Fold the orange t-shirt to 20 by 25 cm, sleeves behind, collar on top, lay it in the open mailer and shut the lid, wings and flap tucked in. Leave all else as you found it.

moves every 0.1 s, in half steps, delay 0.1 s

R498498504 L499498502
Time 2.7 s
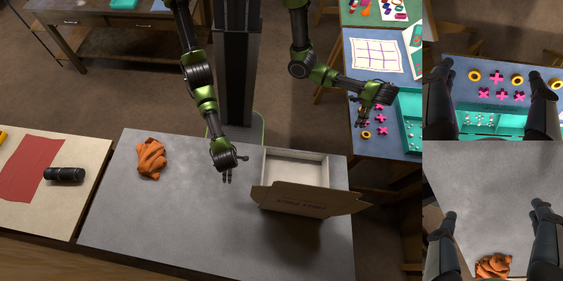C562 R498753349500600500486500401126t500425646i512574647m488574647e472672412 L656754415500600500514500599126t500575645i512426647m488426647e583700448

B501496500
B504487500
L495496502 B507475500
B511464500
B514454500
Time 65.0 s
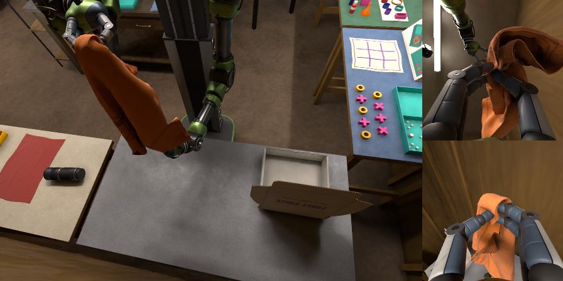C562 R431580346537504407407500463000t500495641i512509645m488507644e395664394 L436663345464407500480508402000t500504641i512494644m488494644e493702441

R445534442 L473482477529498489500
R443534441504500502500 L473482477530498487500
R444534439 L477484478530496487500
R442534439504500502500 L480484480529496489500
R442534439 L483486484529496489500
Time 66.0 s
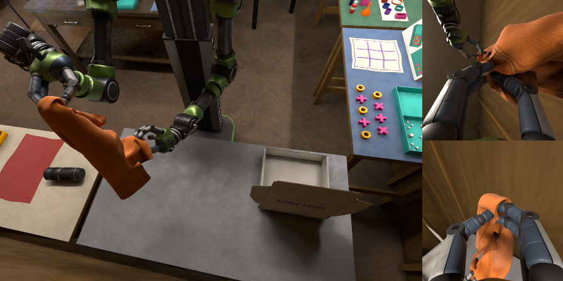C562 R408597322537512408407500463000t500495641i512509645m488507644e377669399 L428658335451421463489548413000t500504641i512494644m488494644e496703448

R475538478509500504500 L501496498518494495500
R475538478509500504500 L503494499517494497500
R469548471511500505500i500483492 L504496500520492494500
R465556466513500506500 L506498501525490494500
R460564462515500507500 L511498505527490493500
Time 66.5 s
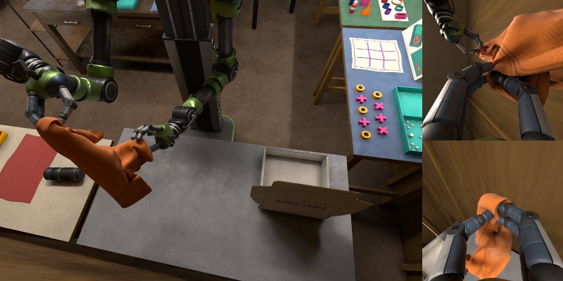C562 R402606316536519409407500463000t500495641i512509645m488507644e375671401 L428658334449430450495561421000t500504641i512494644m488495644e497703451

R456566460515500507500 L514498504527490493500t500483490
R456566460515500507500 L513492499527488493500
R460568462515502507500 L512488492527486495500
R465570466516502507500 L514486489528486495500
R474574475518500508500 L516484490528484497500
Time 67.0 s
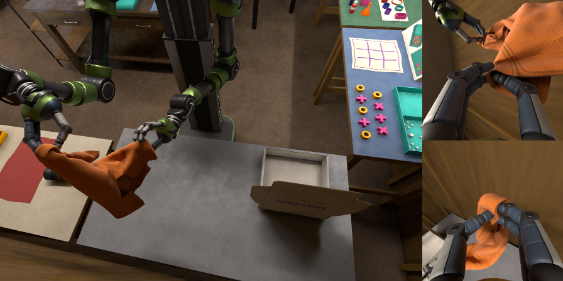C562 R393620307535530411407500463000t500495641i512509645m488507644e371671402 L430658333451444433504575434000t500504641i512494644m488495644e498703453

R486578487522500510500 L519484493528484497500
R498584499524500511500 L521486497528484497500
R506586505525500509500 L524488500527484499500
R508588506526500510500 L527488503527484499500
R508588506526500510500 L530488507527482499500
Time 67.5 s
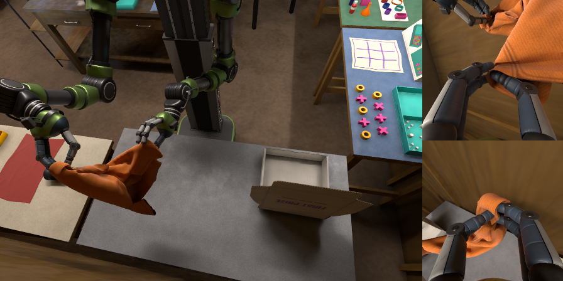C562 R391638305533546417407500463000t500495641i512509645m488507644e372673403 L434656331458460418512586451000t500504641i512494644m488495644e497703450

R508590506525500512500m500485493 L531490510526482501500
R508588506525500512500 L531492514526482501500
R508588506525500512500 L534494518526482501500
R508588506525500512500 L537494521528482502500
R509588509525500512500 L537496525527482503500
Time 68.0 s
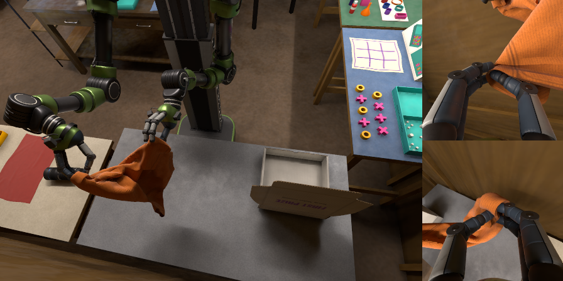C562 R392657306529562427407500463000t500495641i512508645m488507644e375676405 L441654333469476408517594470000t500504641i512494644m488495644e494703447

R513586515525500512500 L537498530527482503500
R517584521526500510500 L536498532525482503500
R522582525526500510500 L534498531523484504500
R523582528527500512500i500483492 L531500529521486503500
R524582529527500512500 L525500527516488503500
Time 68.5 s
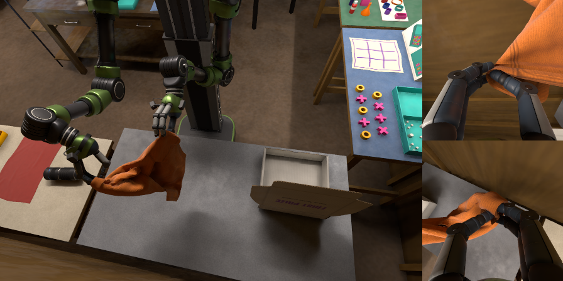C562 R395675309524577440407500463000t500495641i512508645m488507644e378678408 L448655338481493402518598490000t500504641i512494644m488495644e492702444

R525582527525500512500 L518500519513492501500
R524584529526500510500 L512498512
R524582529526500510500 L506498507
R523574526524500511500 L503500503502498501500
R520564524520500509500
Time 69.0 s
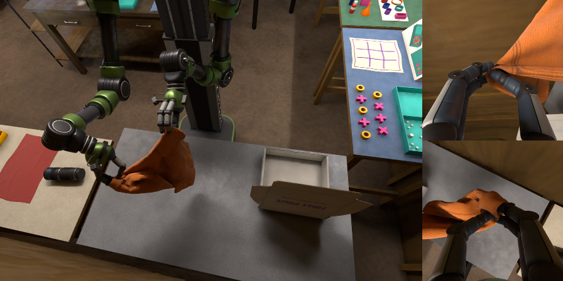C562 R400693314518588456407500463000t500495641i512508645m488507644e382681410 L451655341485500401517598497000t500504641i512494644m488495644e491702443

R516550518516500507500
R510536516513500506500
R507520510
hold
hold
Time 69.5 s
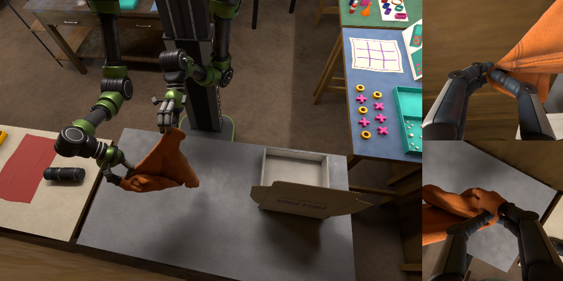C562 R402702317513593465407500463000t500495641i512508645m488507644e385682411 L451655341486500401517599498000t500504641i512494644m488495644e490702442

hold
hold
hold
hold
hold
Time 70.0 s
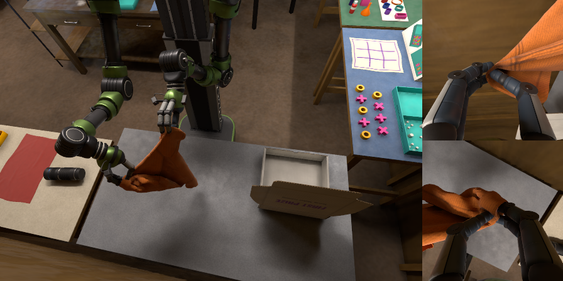C562 R402702318513593465407500463000t500495641i512508645m488507644e385682411 L451655341486500401517599498000t500504641i512494644m488495644e490702442

hold
hold
hold
hold
hold
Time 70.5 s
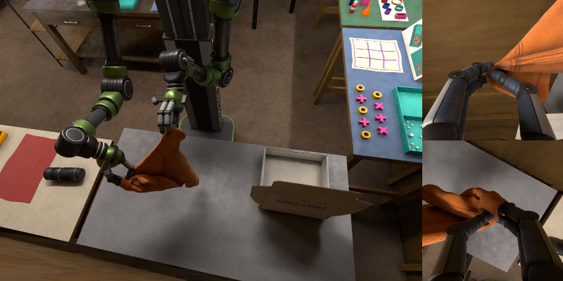C562 R402702318513593465407500463000t500495641i512508645m488507644e385682411 L451655341486500401517599498000t500504641i512494644m488495644e490702442

hold
hold
hold
hold
hold
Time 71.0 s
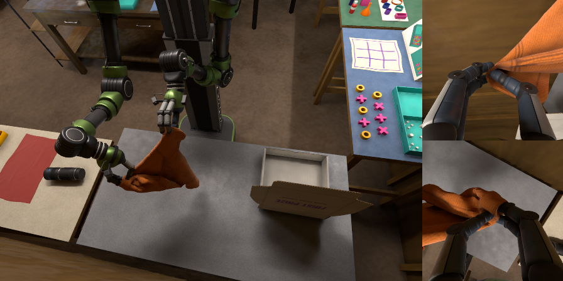C562 R402702318513593465407500463000t500495641i512508645m488507644e385682411 L451655341486500401517599498000t500504641i512494644m488495644e490702442

hold
hold
hold
Rt500514493i500487494m500488495
Rt500508496i500491496m500493497
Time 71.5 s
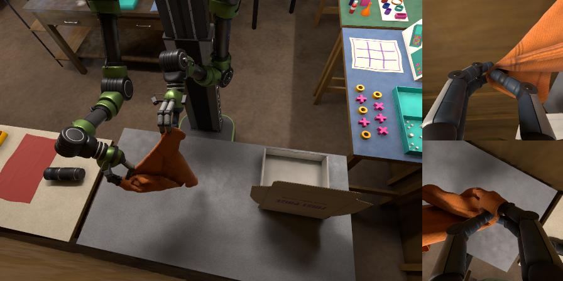C562 R402702318513593465407500463000t500495641i512508645m488507644e385682411 L451655341486500401517599498000t500504641i512494644m488495644e490702442

Rt500507497i500493497m500494498
Rt500501500i500498499m500499500
Rt500493503i500504501m500506502
Rt500490504i500507502m500508502
Rt500489503i500507501m500508501
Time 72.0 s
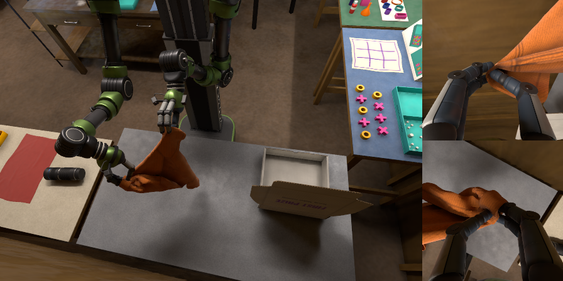C562 R402702318513593465407500463003t500490644i512511645m488510646e385682411 L451655341486500401517599498000t500504641i512494644m488495644e490702442

Rt500494502m500505501
Rt500498500i500502500m500502500
hold
Rt500497499i500503500m500504500
Rt500496500
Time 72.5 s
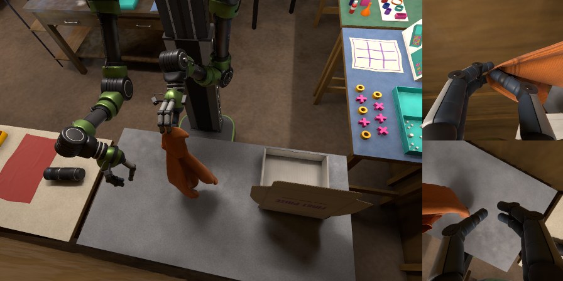C562 R402702318513593465407500463017t500483645i512516646m488516646e385682411 L451655341486500401517599498000t500504641i512494644m488495644e490702442

Ri500503500
hold
Rt500496500i500505500m500504500
Rt500496500m500504500
hold
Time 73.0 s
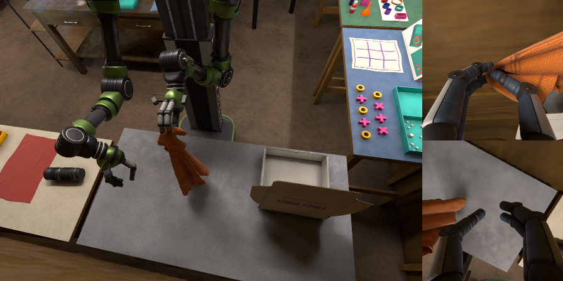C562 R402702318513593465407500463027t500477646i512521646m488521647e385682411 L451655341486500401517599498000t500504641i512494644m488495644e490702442

hold
Rt500496500i500504500m500505500
Rt500496500i500504500
hold
hold
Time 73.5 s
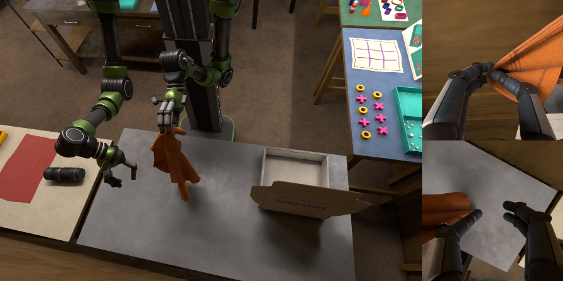C562 R402702318513593465407500463038t500472646i512527646m488527647e385682411 L451655341486500401517599498000t500504641i512494644m488495644e490702442

Rt500495500i500505500m500504500
Ri500504500
Rt500497500
hold
Rt500496500i500505500m500505500
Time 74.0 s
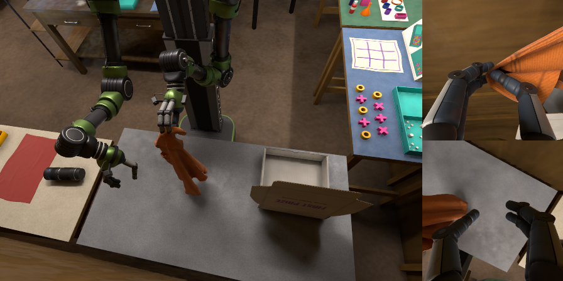C562 R402702318513593465407500463046t500468646i512531647m488531647e385682411 L451655341486500401517599498000t500504641i512494644m488495644e490702442

hold
hold
hold
R496498505498500499500t500498500
R488494512496500498500i500501500m500501500
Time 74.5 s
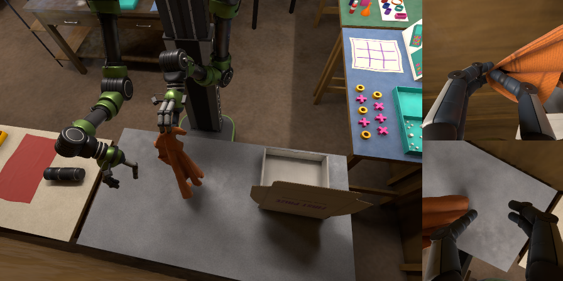C562 R402702318513593465407500463054t500464646i512535646m488535647e385682411 L451655341486500401517599498000t500504641i512494644m488495644e490702442

R477490522491500496500t500497500i500503500m500503500
R465484534487500494500
R451480546484500493500t500496500i500505500m500505500
R438474555480500491500
R432474562477500492500t500495500i500505500m500505500
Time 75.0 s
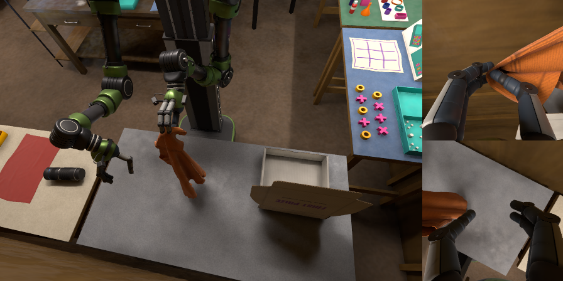C562 R396700323517589458407500463062t500460646i512539646m488539647e383686416 L451655341486500401517599498000t500504641i512494644m488495644e490702442

R433474566475500491500i500503500m500503500
R449486569475500488500t500498500i500501500
R479510576473498488500 L501498503
R507530580471496487500t500501500m500499500
R527544585471496487500
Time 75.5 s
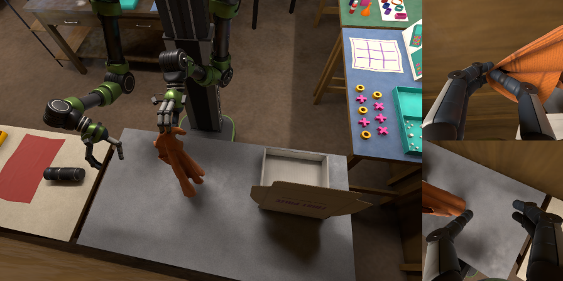C562 R386697336523579443407500463069t500456646i512542646m488542647e378694432 L451655341486500401517598498000t500504641i512494644m488495644e490702442

R534546586469496486500t500502500i500498500m500498500
R534548586469496486500t500506500i500495500m500496500
R534550586469496486500t500502500i500499500m500499500
R534550586468496483500t500499500
R534550586468496483500t500499500i500501500
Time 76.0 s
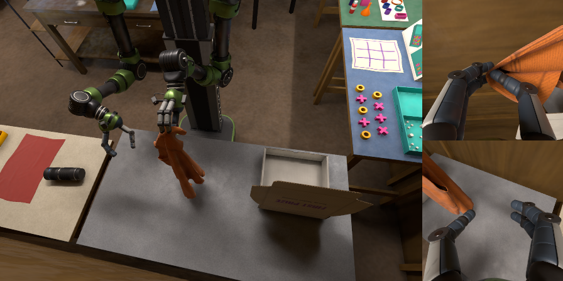C562 R393707353532562428408501460063t500460646i512540647m488540647e386703459 L451655341486500401517599498000t500504641i512494644m488495644e490702442

R532550585467496485500
R534550586469496486500i500499500m500499500
R534550586469496486500
R534550586469496486500t500502500i500498500m500498500
R532546580471496487500t500506500i500496500m500496500
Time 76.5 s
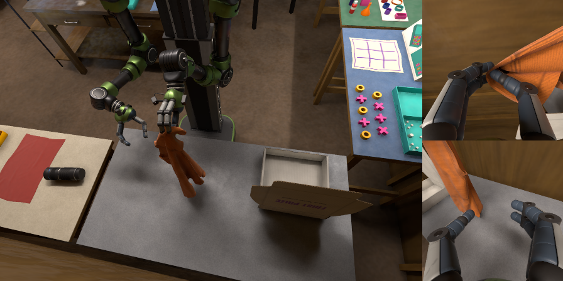C562 R400717370540540418410501457064t500459646i512540647m488540647e396702484 L451655341486500401517599498000t500504641i512494644m488495644e490702442

R523532556478498490500t500501500i500499500m500499500
hold
hold
hold
R501500503
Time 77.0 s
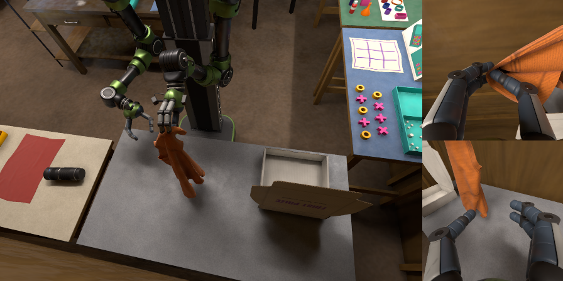C562 R403722378542528414410500456060t500461646i512538647m488538647e403699495 L451655341486500401517599498000t500504641i512494644m488495644e490702442

hold
hold
hold
hold
hold
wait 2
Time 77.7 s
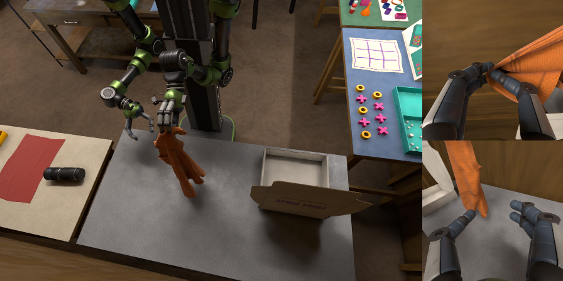C562 R403722378543528414410500456060t500461646i512538646m488538647e403699495 L451655341486500401517599498000t500504641i512494644m488495644e490702442

hold
R505506498500496500500i500499500
R512512492500492500500t500501500m500499500
R521524483498488499500t500504500i500497500m500497500
R527534475496484498500t500501500i500499500m500499500
R534544469497478497500t500504500i500497500m500497500
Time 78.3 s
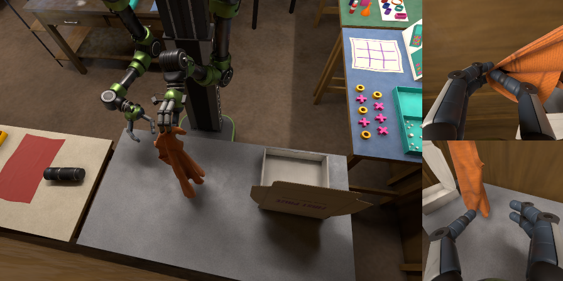C562 R405724376547528416412500452057t500463646i512537647m488537647e401700493 L451655341486500401517599498000t500504641i512494644m488495644e490702442

R538550465497476497500t500501500i500499500m500499500
R542554462497474497500
R542556460496472498500t500501500m500499500
R545556459496472498500t500500499i500499500
R543556458496472498500t500501500
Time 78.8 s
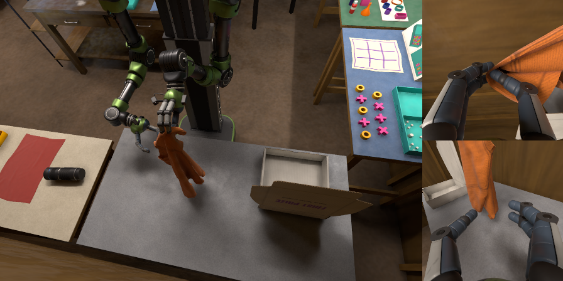C562 R413735368561524425422501437054t500464646i512536647m488535647e394703481 L451655341486500401517599498000t500504641i512494644m488495644e490702442

R545558459497472497500t500504500i500497500m500497500
R544556461497472497500t500501500i500498500m500498500
R542552462496474498500t500503500i500497500m500497500
R537546466498478499500t500499500i500499500m500499500
R529536474498482499500
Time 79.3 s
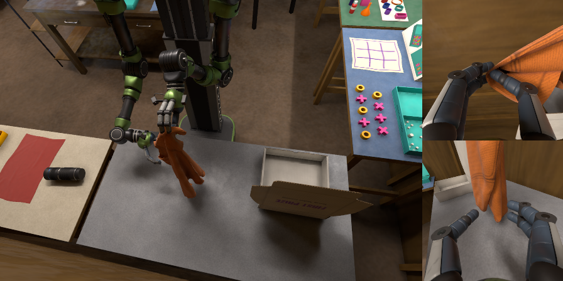C562 R422747360575521437436500423049t500467645i512533647m488533647e388703461 L451655341486500401517599498000t500504641i512494644m488495644e490702442

R522526481500486500500m500501500
R513516491
R506506496
hold
hold
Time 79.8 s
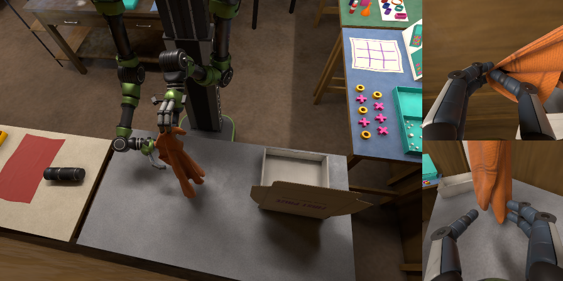C562 R426751357580520443442500419050t500466645i512533647m488533647e386701450 L451655341486500401517599498000t500504641i512494644m488495644e490702442

hold
R504498500t500502500i500498500m500498500
R509496500t500506499i500495499m500495499
R516494499t500502500i500498500m500498500
R521494497t500508499i500493499m500493499
R527492495t500502500i500497500m500497500
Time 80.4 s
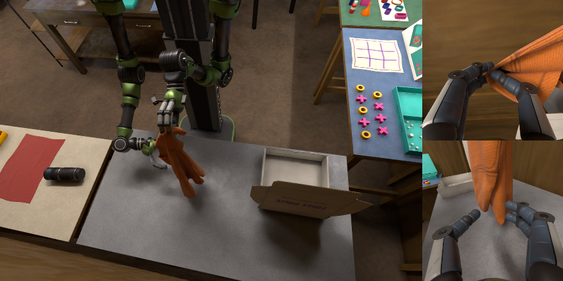C562 R427751356580521443442501419044t500470645i512530646m488530646e386701450 L451655341486500401517599498000t500504641i512494644m488495644e490702442

R530492492t500504499i500496499m500496499
R533490491t500513497i500490498m500490498
R533492491t500500501i500500501m500499500
R532496488t500509498i500493499m500492499
R531500485t500496502i500502501m500501501
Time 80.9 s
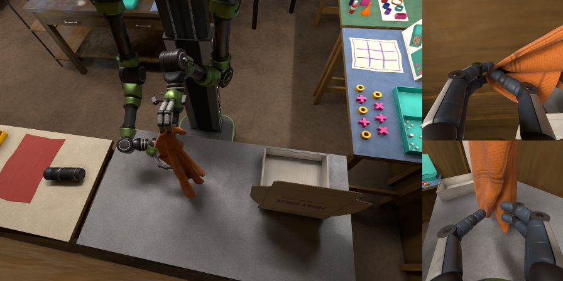C562 R434750354580521443442500419028t500478644i512523646m488523645e388701449 L451655341486500401517599498000t500504641i512494644m488495644e490702442

R530504483i500501501m500501501
R530504483i500502501
R527506484
R524504487
R520502489
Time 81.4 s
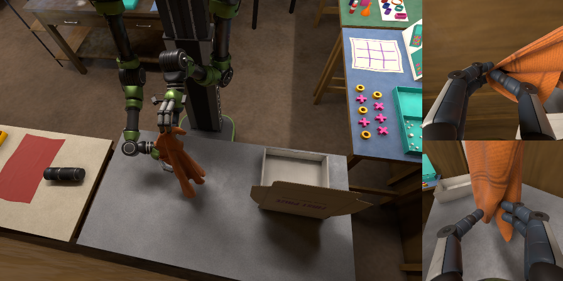C562 R439751350580521443442501419030t500476645i512523646m488523646e389700445 L451655341486500401517599498000t500504641i512494644m488495644e490702442

R514502493
hold
R504500500
hold
hold
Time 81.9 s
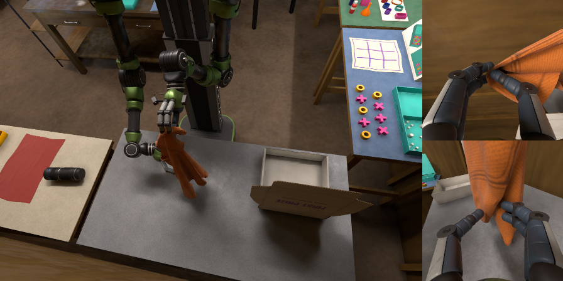C562 R442751349580521443442500419030t500476645i512523646m488523646e389699443 L451655341486500401517599498000t500504641i512494644m488495644e490702442

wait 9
R503496497
R507494494
R511492490
R512490488
R512490488
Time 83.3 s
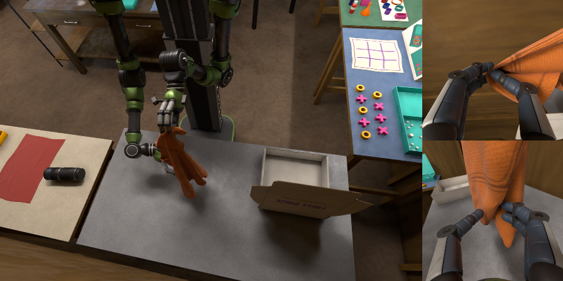C562 R443751347580521443442501419030t500476645i512523646m488523646e389699442 L451655341486500401517599498000t500504641i512494644m488495644e490702442

R511490490
hold
hold
R502498501
Rt500503500i500497500m500497500
Rt500505498i500497499
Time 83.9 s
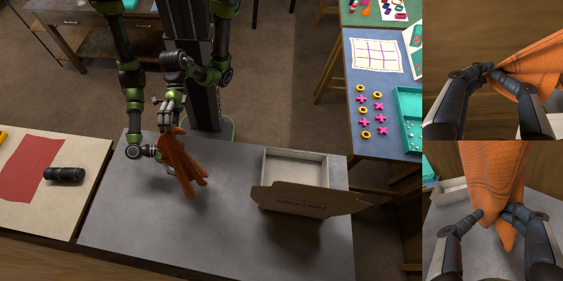C562 R445749345580521443442501419030t500476645i512523646m488523646e390698440 L451655341486500401517599498000t500504641i512494644m488495644e490702442

Rt500503500i500498500
Rt500505498i500496499m500496499
Rt500511497i500491498m500492498
Rt500514495i500489497m500490497
Rt500512496i500490497m500490497
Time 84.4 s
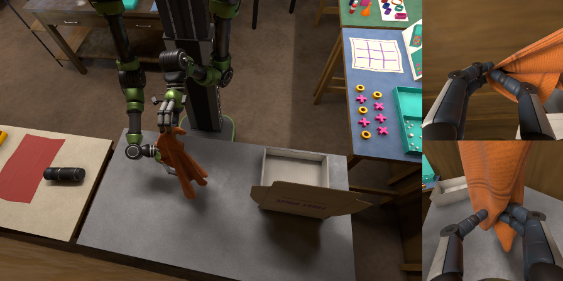C562 R445749345580521443442501419012t500486643i512515645m488516645e390698440 L451655341486500401517599498000t500504641i512494644m488495644e490702442

Rt500509497i500492498m500491498
Rt500507498i500493498m500493498
Ri500494499m500494499
Rt500508497i500492498m500492498
Rt500512495i500489496m500489496
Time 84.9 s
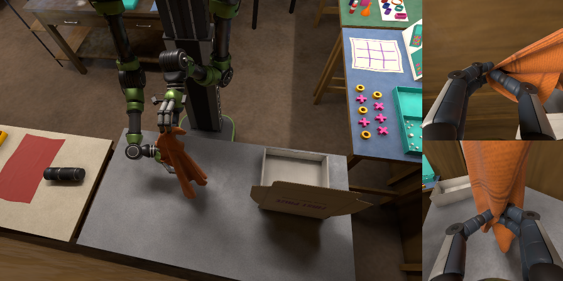C562 R445749345580521443442501419000t500494641i512508644m488508644e390698440 L451655341486500401517599498000t500504641i512494644m488495644e490702442

Rt500515492i500487494m500487494
Rt500517491i500485493m500486493
Rm500485493
Rt500517490i500485493
hold
hold
Rm500485493
hold
Ri500484493
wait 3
Rm500484493
hold
R497496501497500501500t500518490
R488492501497502503500 L502496501
R478486501494504508500i500484492 L503496497
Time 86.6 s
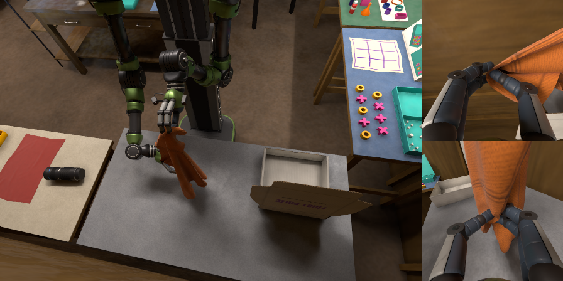C562 R445749345580521443442500419000t500495641i512506644m488506644e390698440 L451655341486500401517599498000t500504641i512494644m488495644e490702442

R465480500494506513500m500484492 L507494494499500502500
R452474498492508518500 L508492493501500503500
R440468497488510521500 L511490490
R433462498487512525500 L512490488501500503500
R429456496486512526500 L513490486503500503500
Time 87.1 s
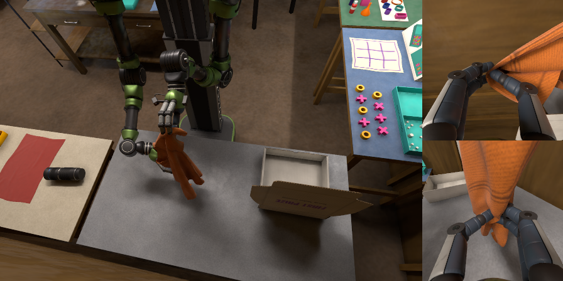C562 R437746345575525439439491421000t500495641i512506644m488506644e389700446 L452654339486500401516599498000t500504641i512494644m488495644e490702441

R430452495486512526500 L513490486
R433450494486512526500 L513490486503500503500
R433448494486512526500 L511490485
R436446495485512528500 L513490486501500503500
R437444493485514528500 L513492486503500503500
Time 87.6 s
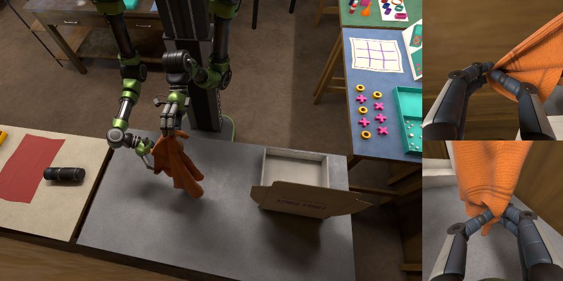C562 R422737343564532430436472428000t500495641i512506644m488506644e388702455 L455653336486502401514599500000t500504641i512494644m488495644e489701437

R439444494487514529500 L513494486
R442440493485514528500 L514494484503500503500
R443440494485514528500 L514494484
R444438492485514528500 L514494484500500504500
R445436490485514528500 L514498484502498505500
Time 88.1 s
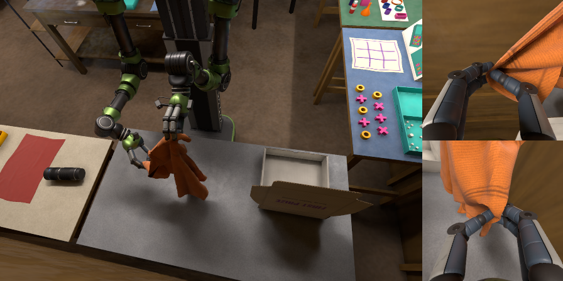C562 R409725342550536422438452438000t500496641i512506644m488506644e388703459 L457651332485503401512599501000t500504641i512494644m488495644e488700434

R447434491485512528500 L514498484
R450434490485512528500 L514500484503500503500
R451432491485514528500 L516500485
R454432490484514530500 L515502487503500503500
R456430491484514530500 L514502484
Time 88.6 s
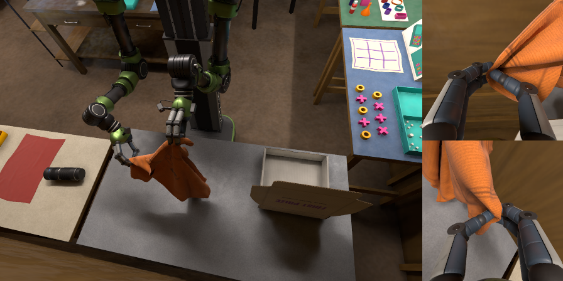C562 R398712339536537414444434449000t500496641i512506644m488506644e388703460 L460652328486504401509600503000t500504641i512494644m488495644e488700431

R458430490484514530500 L514504484503500503500
R461428489484514530500 L514506484
R463428490484514530500 L514508484503500503500
R466428489484514530500 L516508485
R468428488484514530500 L514510484502500505500
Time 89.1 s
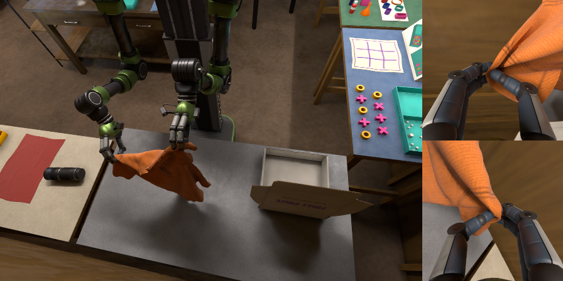C562 R389698337519533408456419462000t500496641i512506644m488506644e387702458 L462653324486506401507600505000t500504641i512494644m488495644e489699429

R470428489484514530500 L516510485
R475426488484514530500 L514512484502500505500
R477426487487514529500 L514512484
R480424486485514528500 L514514484503498503500
R482422485484514530500 L514514484
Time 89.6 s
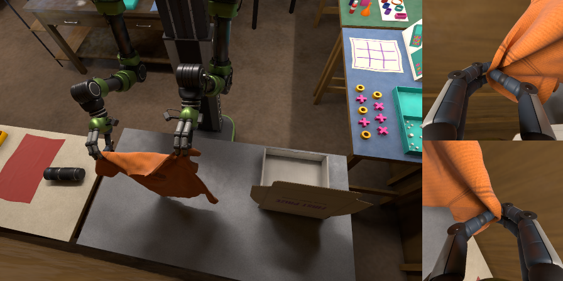C562 R382683334504526403472408474000t500496641i512506644m488506644e387702453 L465655321485507401504600506000t500504641i512494644m488495644e490699428

R487422485484514530500 L514514484503500503500
R491422485484514530500 L515514487
R495428487486514526500 L513514486501500503500
R496436489487512523500 L511512490501500503500
R497450492490510517500 L510510492
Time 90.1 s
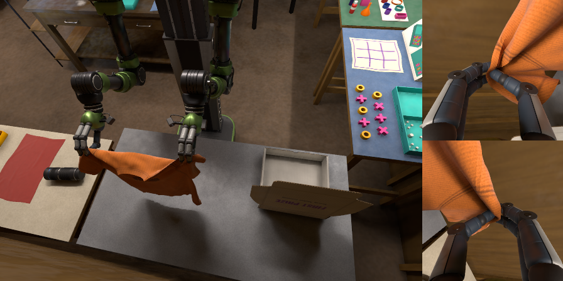C562 R379668330490515402490401486000t500496641i512506644m488506644e388700446 L468659317486508401502600508000t500504641i512494644m488495644e492699428

R498464495492506514500 L506506496501500503500
hold
R499490502
hold
hold
